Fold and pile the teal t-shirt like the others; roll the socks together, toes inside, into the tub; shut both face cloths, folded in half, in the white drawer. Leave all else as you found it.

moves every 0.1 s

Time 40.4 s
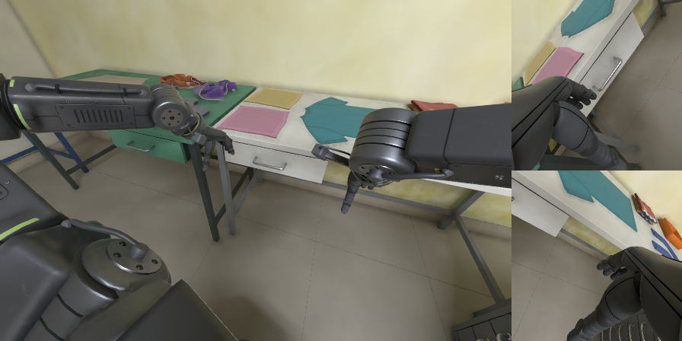C541 R550578321500600500563500578081t513490603i518589604m503590605r489590602l476588586e580509245 L472582360500600500437500423081t513510603i518411604m503411605r489410602l476412586e398525298 E539540

R500499499 L500499499
R500498499 L500497499
R500493499e500494501 L500493499e500494501
R500486499e500487501 L500486499e500487501
R500478498e500479501 L500478499e500478501
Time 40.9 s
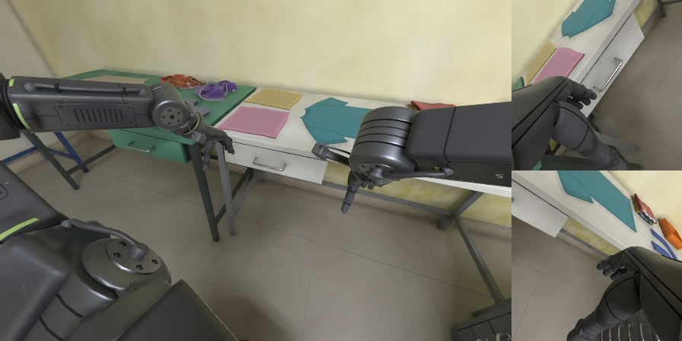C541 R550577321500600500563500578081t513490603i518589604m503590605r489590602l476588586e580509245 L472582360500600500437500423081t513510603i518411604m503411605r489410602l476412586e398525298 E539540

R500471498e500474500 L500471498e500474500
R500466498e500471499 L500466498e500472500
R500466499e499470499 L500465499e500472500
R500468499e499471500 L500468499e500472500
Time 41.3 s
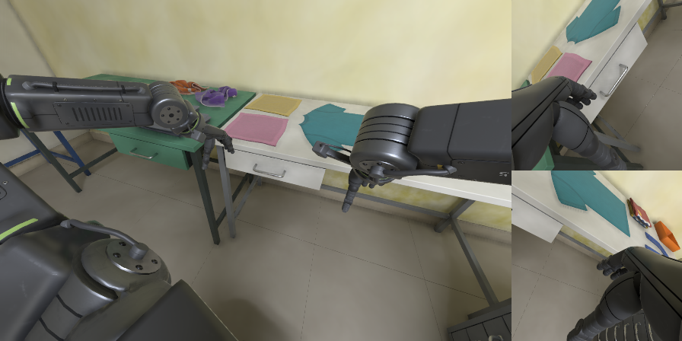C541 R550576321500600500563500577081t513490603i518589604m503590605r489590602l476588586e580508245 L472581360500600500437500423081t513510603i518411604m503411605r489410602l476412586e398525297 E539540

R500471499e499472500 L500470499e500473501
R500472499e500473501 L500471499e500473501
R500472499e500473501 L501471499e500473501
R500472499e500473501 L501472498e500473501
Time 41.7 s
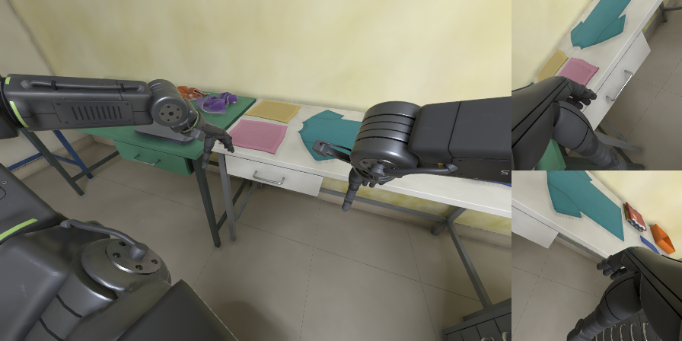C541 R550576321500600500563500578081t513490603i518589604m503590605r489590602l476588586e580508245 L472581360500600500437500423081t513510603i518411604m503411605r489410602l476412586e398525297 E539540

R500472499e500473501 L500473498e500473501
R500472498e500473501 L500472498e500472501
R500472498e500472501 L500472499e500472501
R500471498e500472500 L500471499e500472501
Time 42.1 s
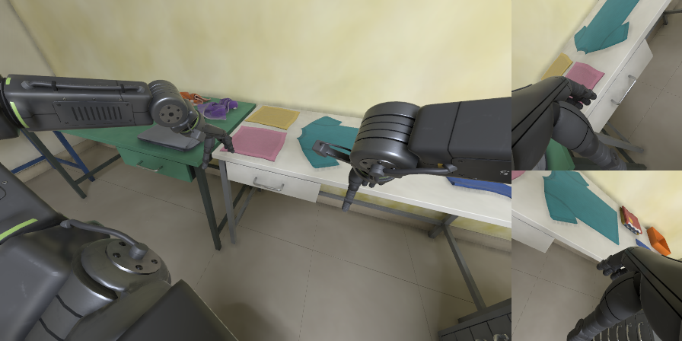C541 R550576321500600500563500578081t513490603i518589604m503590605r489590602l476588586e580508245 L472581360500600500437500423081t513510603i518411604m503411605r489410602l476412586e398524297 E539540

R501472499e500473501 L500472499e500473501
R501475499e500474502 L500474499e500473501
R500480499e500477503 L500480498e501475502
R500488498e499484503 L500487498
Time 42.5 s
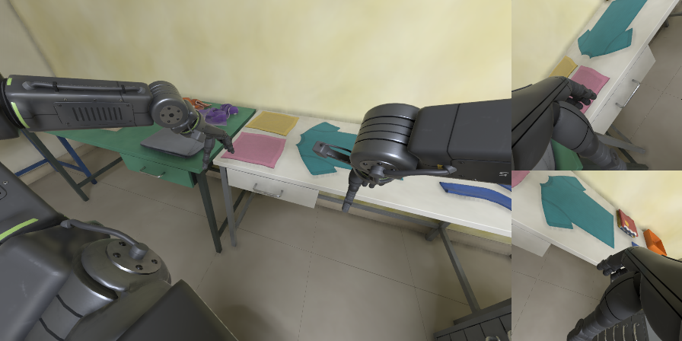C541 R550577321500600500563500578081t513490603i518589604m503590605r489590602l476588586e580508245 L472582360500600500437500423081t513510603i518411604m503411605r489410602l476412586e398525298 E539540

hold
L500497499
hold
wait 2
E490500
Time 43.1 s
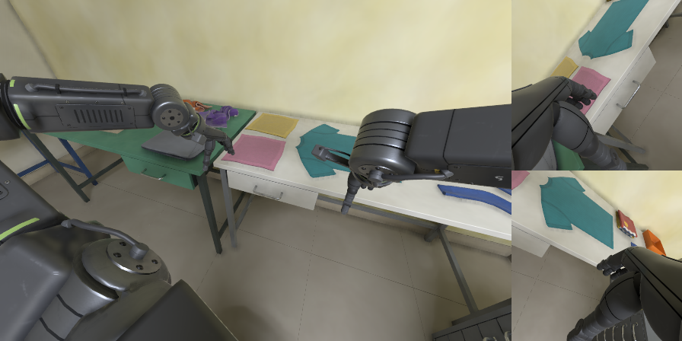C541 R550578321500600500563500578081t513490603i518589604m503590605r489590602l476588586e580509245 L472583360500600500437500423081t513510603i518411604m503411605r489410602l476412586e398525298 E539540

R500499499 E468500
E437500
E404501
E375501
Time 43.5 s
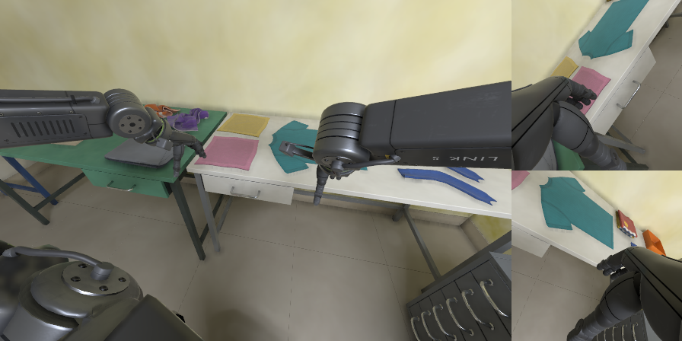C541 R531578330500600500546500589081t513490603i518589604m503590605r489590602l476588586e575509262 L446583352500600500454500411081t513510603i518411604m503411605r489410602l476412586e387525276 E527540

E355501
E345501
E346501
E358501
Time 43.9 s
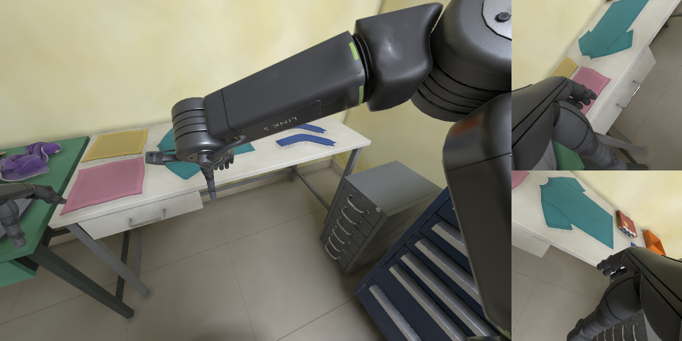C541 R466578330500600500486500599081t513490603i518589604m503590605r489590602l476588586e542509300 L385582300500600500514500401081t513510603i518411604m503411605r489410602l476412586e380524203 E492540

E381501
E413500
E449500
hold
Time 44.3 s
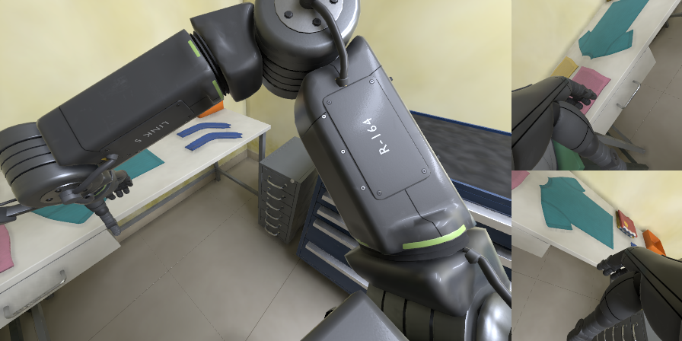C541 R427578308500600500446500584081t513490603i518589604m503590605r489590602l476588586e508509312 L366582246500600500554500416081t513510603i518411604m503411605r489410602l476412586e402524157 E467540

hold
hold
hold
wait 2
R520499509
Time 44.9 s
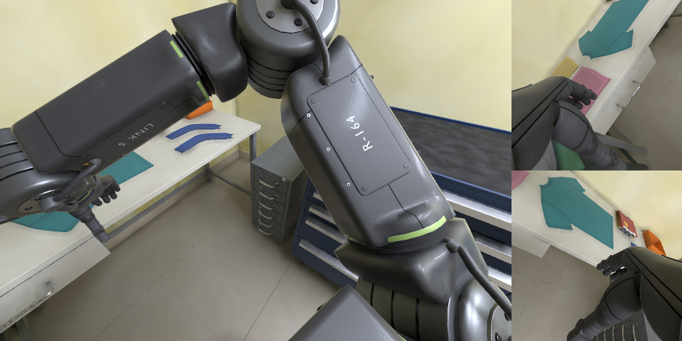C541 R425578306500600500444500583081t513490603i518589604m503590605r489590602l476588586e506509313 L365582242500600500556500417081t513510603i518411604m503411605r489410602l476412586e404524154 E466540

R538499517
R553499525 L502499500
R558499527
R559500527e558499517
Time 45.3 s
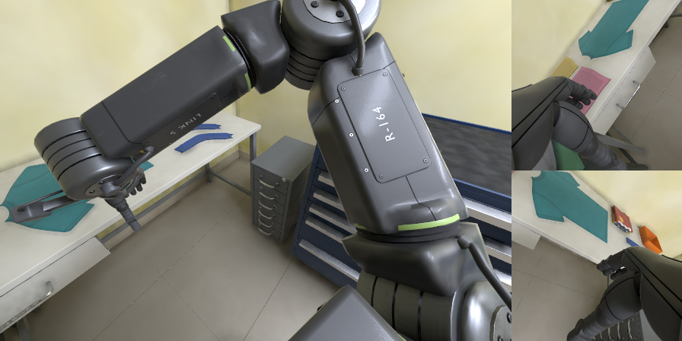C541 R438578313500600500444500583081t513490603i518589604m503590605r489590602l476588586e519507318 L365582242500600500556500417081t513510603i518411604m503411605r489410602l476412586e404524154 E466540

R558500527
R558500526
R558500527
R559500527e567514507
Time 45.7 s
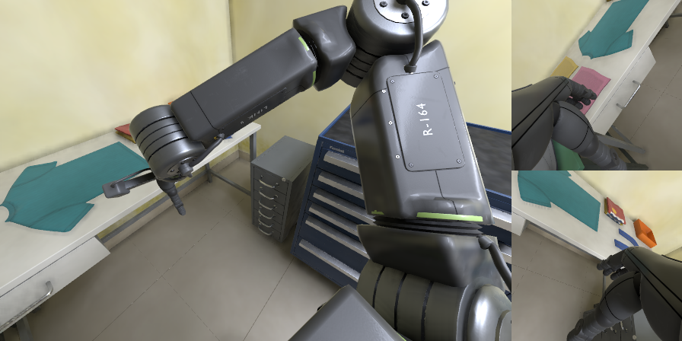C541 R457578321499600500444500583081t513490603i518589604m503590605r489590602l476588586e540509323 L365583242500600500556500417081t513510603i518411604m503411605r489410602l476412586e404525154 E466540

R559500527e568518503
R559500527e569523500
R558500527
R558500527e570544498
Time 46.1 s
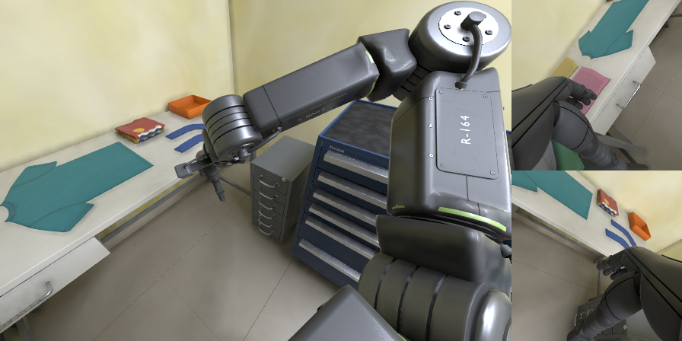C541 R476578330499600500444500583081t513490603i518589604m503590605r489590602l476588586e562516324 L365582242500600500556500417081t513510603i518411604m503411605r489410602l476412586e404525154 E466540

R559501527
R559501527
R559500527500500500500
R558500527
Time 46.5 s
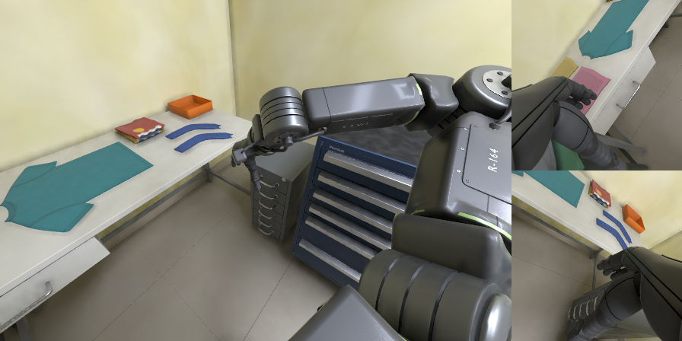C541 R494578339499600500444500583081t513490603i518589604m503590605r489590602l476588586e584534320 L365582242500600500556500417081t513510603i518411604m503411605r489410602l476412586e404525154 E466540

R558500527
R558501527
R558501527
R559501527e525547472
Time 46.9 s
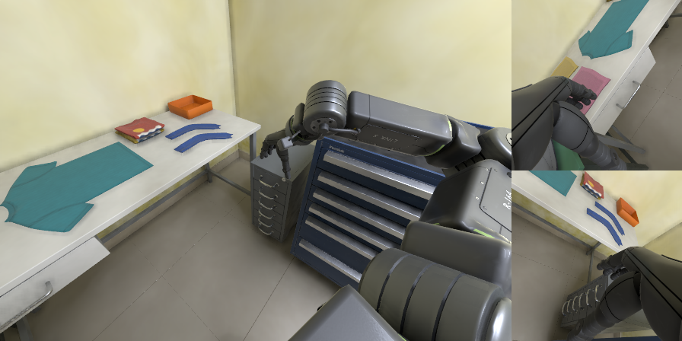C541 R512578348499600500444499583081t513490603i518589604m503590605r489590602l476588586e598554312 L365582242500600500556500417081t513510603i518411604m503411605r489410602l476412586e403525154 E466540

R556500526e521534472
R542500519e515518478
hold
hold
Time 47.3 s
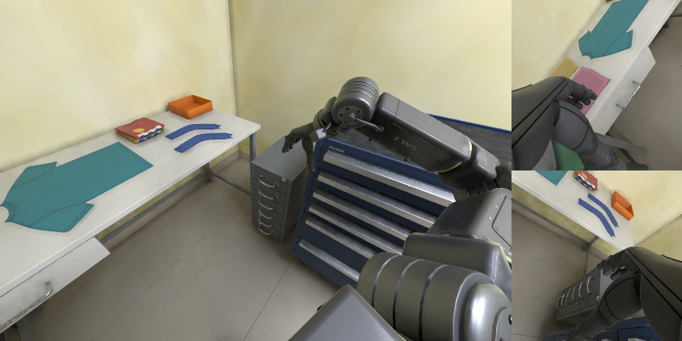C541 R526579355499600500444500583081t513490603i518589604m503590605r489590602l476588586e603563305 L365582242500600500556500417081t513510603i518411604m503411605r489410602l476412586e403525154 E466540

hold
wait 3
R501499499
hold
R501499499
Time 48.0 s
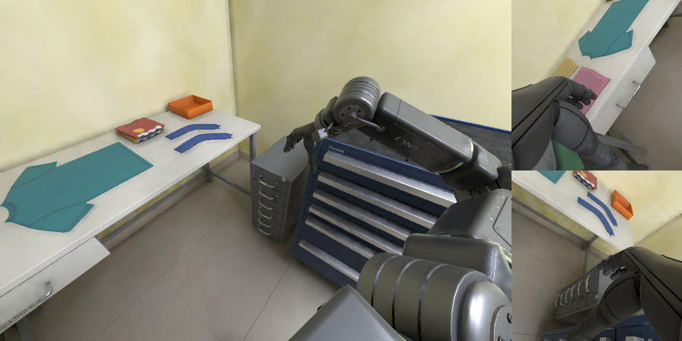C541 R528579355500600500444500583081t513490603i518589604m503590605r489590602l476588586e603563305 L365582242500600500556500417081t513510603i518411604m503411605r489410602l476412586e403525154 E466540

R501499499
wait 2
E508499
E531496
E564491
E597486
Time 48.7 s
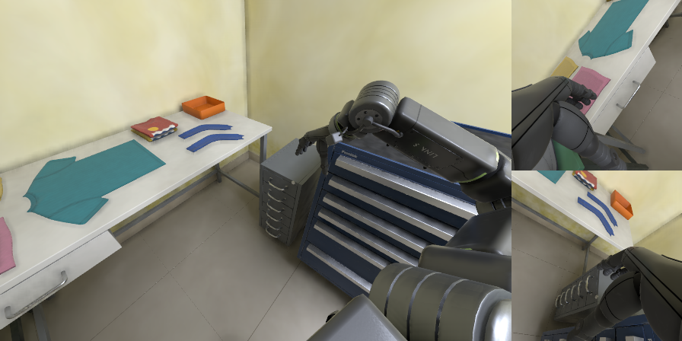C541 R540579352500600500452500588081t513490603i518589604m503590605r489590602l476588586e610563294 L367583255500600500548500412081t513510603i518411604m503411605r489410602l476412586e396525163 E471539

E617483
E619483
E601486
E568490
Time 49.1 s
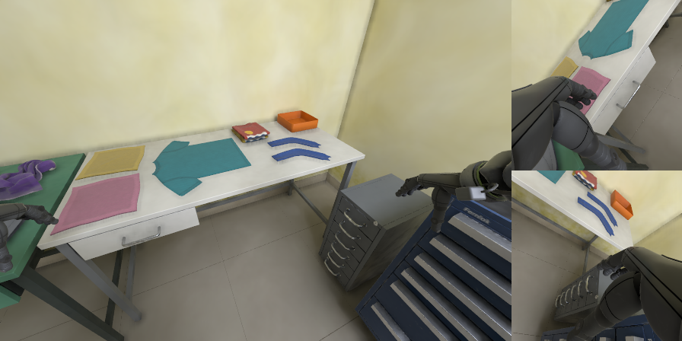C537 R591580319500600500497500600081t513490603i518589604m503590605r489590602l476588586e627564235 L393584312500600500503500400081t513510603i518411604m503411605r489410602l476412586e377526216 E499535

hold
hold
hold
hold
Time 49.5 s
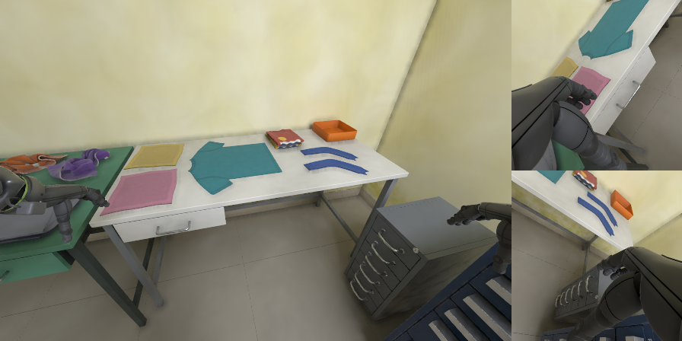C536 R601581306500600500510500600081t513490603i518589604m503590605r489590602l476588586e627565219 L404585324500600500490500401081t513510603i518411604m503411605r489410602l476412586e377527231 E506534

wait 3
L500500499
R500500498
Re499496497 Le499495501
Re499493496 L500500499e499491502
R500500499e499489495 Le499487504
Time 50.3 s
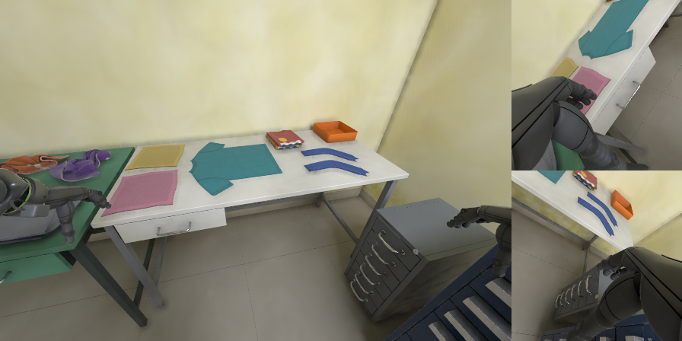C536 R601583306500600500510500600081t513490603i518589604m503590605r489590602l476588586e627566218 L404587324500600500490500401081t513510603i518411604m503411605r489410602l476412586e376528232 E506534

Re499488495 Le498485504
Re498486494 Le498483505
Re498484493 Le497482506
Re498482493 Le497481507
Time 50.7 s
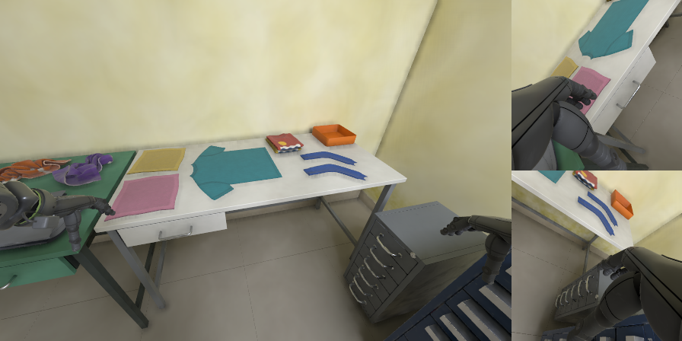C536 R601589306500600500510500600081t513490603i518589604m503590605r489590602l476588586e626568216 L404593324500600500490500401081t513510603i518411604m503411605r489410602l476412586e376529233 E506534

Re498480493 Le496481508
Re498478493 Le496481509
Re498477493 Le495482509
Re498476494 Le495483509
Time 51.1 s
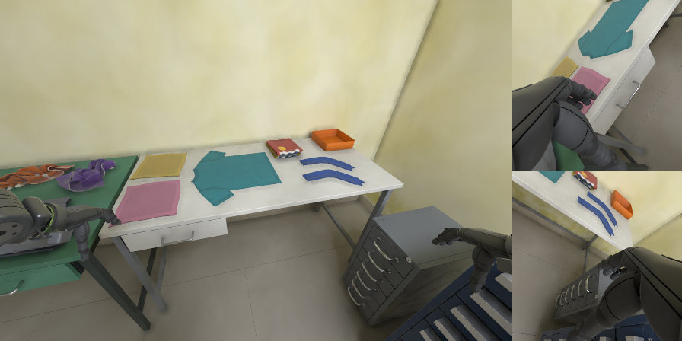C536 R601598306500600500510500600081t513490603i518589604m503590605r489590602l476588586e626570214 L404602324500600500490500401081t513510603i518411604m503411605r489410602l476412586e374532236 E506534

Re498475494 Le495485509
Re499475495 Le495486509
Re499475496 Le495488508
Re499476497 Le495489507
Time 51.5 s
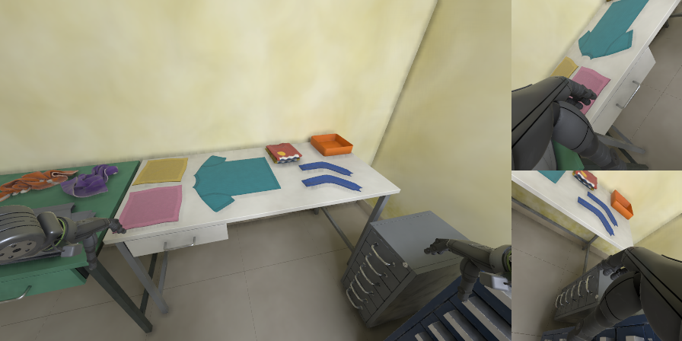C536 R601608306500600500510500600081t513490603i518589604m503590605r489590602l476588586e625571212 L404612324500600500490500401081t513510603i518411604m503411605r489410602l476412586e373536239 E506534

Re499478498 Le496490507
R500499499e500480499 Le497491506
Re500483499 Le497493505
Re500486500 L500499499e498495503
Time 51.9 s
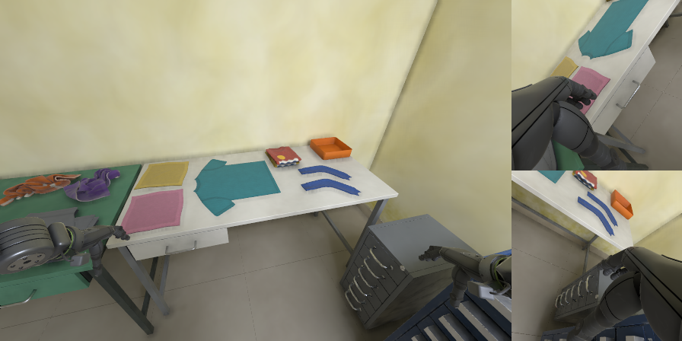C536 R601614306500600500510500600081t513490603i518589604m503590605r489590602l476588586e625571212 L404618324500600500490500401081t513510603i518411604m503411605r489410602l476412586e372540241 E506534

Re500489500 L500498499e498496502
Le499497502
R500498499
hold
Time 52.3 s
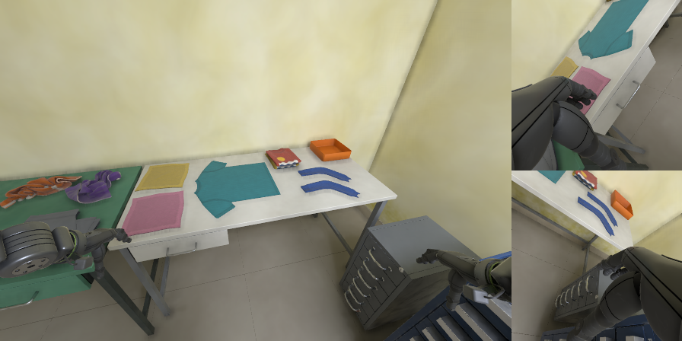C536 R601617306500600500510500600081t513490603i518589604m503590605r489590602l476588586e625570212 L404621324500600500490500401081t513510603i518411604m503411605r489410602l476412586e371541242 E506534

hold
hold
B503499501
B509498504
B517497508
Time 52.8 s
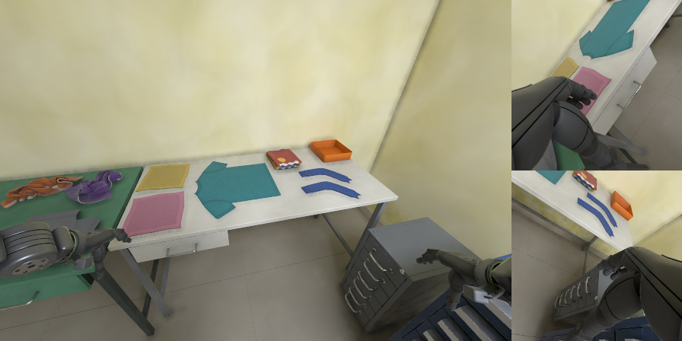C535 R601616306500600501510499600081t513490603i518589604m503590605r489590602l476588586e625571212 L404620324500600500490500401081t513510603i518411604m503411605r489410602l476412586e371541243 E506534

B526496512
B534494516
B541492520
B548491522
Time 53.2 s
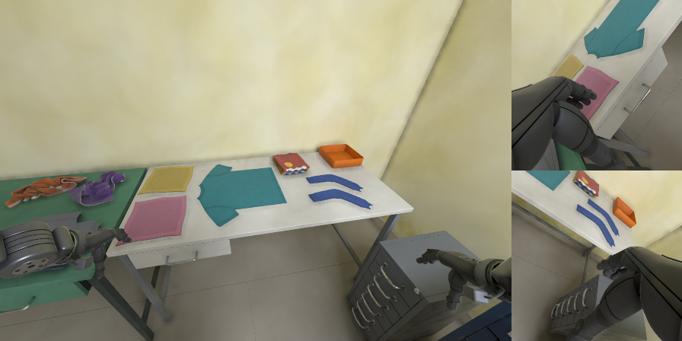C535 R601616306500600500510500600081t513490603i518589604m503590605r489590602l476588586e624570209 L404620324500600500490500401081t513510603i518411604m503411605r489410602l476412586e371541241 E506534

B554491525
B558490527
B562490529
B565489530
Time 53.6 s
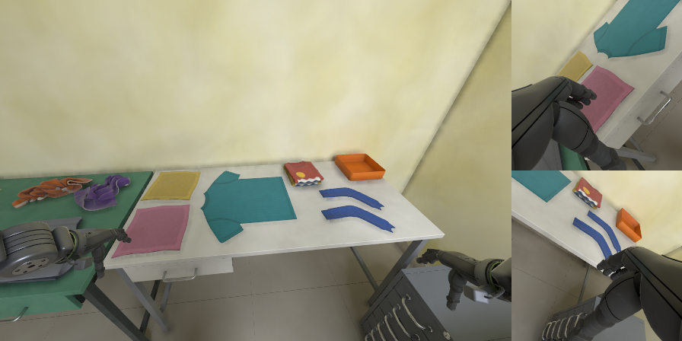C535 R601616306500600500510500600081t513490603i518589604m503590605r489590602l476588586e624570207 L404620324500600500490500401081t513510603i518411604m503411605r489410602l476412586e370541240 E506534

B567489531
B567489532
B566489531
B564489530
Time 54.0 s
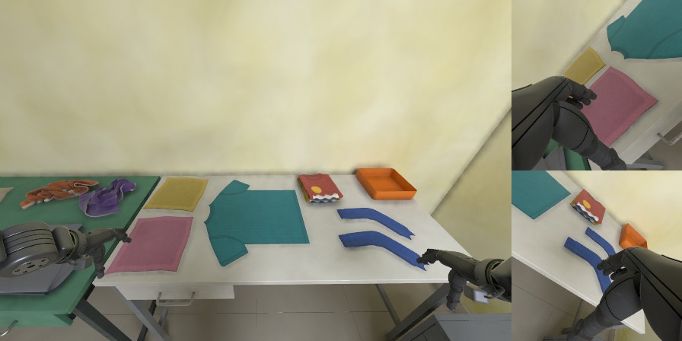C536 R601617306499600500510500600081t513490603i518589604m503590605r489590602l476588586e624570207 L404620324500600500490500401081t513510603i518411604m503411605r489410602l476412586e370541240 E506534

B562489529
B558490527
B553491525
B547492522
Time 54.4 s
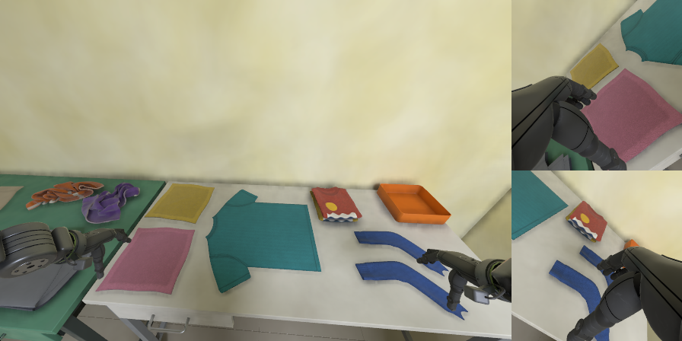C536 R601617306499600500510500600081t513490603i518589604m503590605r489590602l476588586e624570211 L404620324500600500490500401081t513510603i518411604m503411605r489410602l476412586e371541241 E506534

B540493519
B533494515
B525495512
B517496508
